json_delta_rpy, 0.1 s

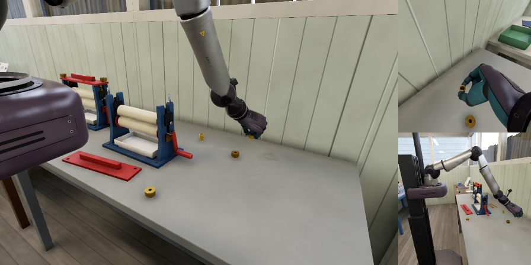R 712 -166 85, 49 20 -85, 38 -93 0, 5, tips 16 32 124, 16 60 125, 6 45 63, -10 43 56, -22 41 51. Base. Camera -14 -364 397, 79 47 -40, 52 -86 2

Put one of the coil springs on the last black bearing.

{"arm": {"position": {"x": -15.9, "y": 13.1, "z": 9.9}, "rotation": {"roll": 0.2, "pitch": -0.1, "yaw": -1.4}, "grip": 0.00}}
